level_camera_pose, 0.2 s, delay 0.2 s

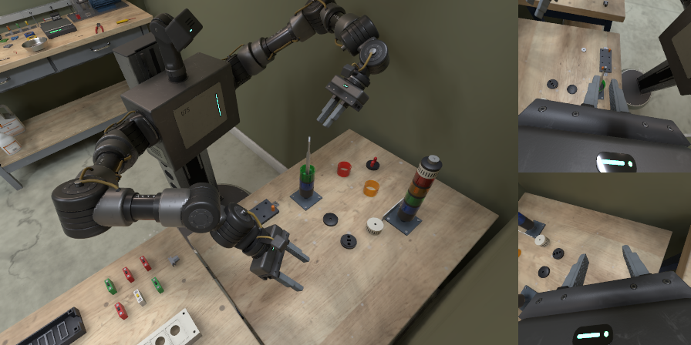R 43 675 296, 70 68 -22, -30 0 -95, 62. L 146 537 683, -63 68 -36, -50 0 87, 19. Base. Camera 862, -6 73 68, 100 8 0
R511669324570568478470500405062 L536634421437568464450500587019 B500500500

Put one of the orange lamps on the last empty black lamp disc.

L518619414442568455439500579019
